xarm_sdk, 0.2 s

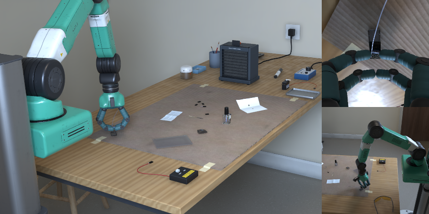R 473 95 27, -7 -6 -100, 69 -72 0, 12, tips 18 -14 131, 18 14 131, -18 8 128, -18 -8 128. Camera -916 -1122 752, 77 55 -33, 57 -82 -4
arm.set_servo_cartesian([472.6, 95.1, 27.5, -180.0, 5.4, 43.9])
arm.set_gripper_position(81)
arm.move_thumb(18.4, -13.7, 131.1)
arm.move_index(18.4, 14.2, 131.0)
arm.move_middle(-18.4, 8.1, 127.8)
arm.move_ring(-18.4, -7.7, 128.1)

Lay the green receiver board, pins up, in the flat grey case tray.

arm.set_servo_cartesian([477.5, 100.6, 22.1, -180.1, 11.7, 43.8])
arm.set_gripper_position(0)
arm.move_thumb(18.4, -9.7, 128.8)
arm.move_index(18.4, 7.1, 127.7)
arm.move_middle(-18.4, 8.4, 127.9)
arm.move_ring(-18.4, -8.4, 128.2)
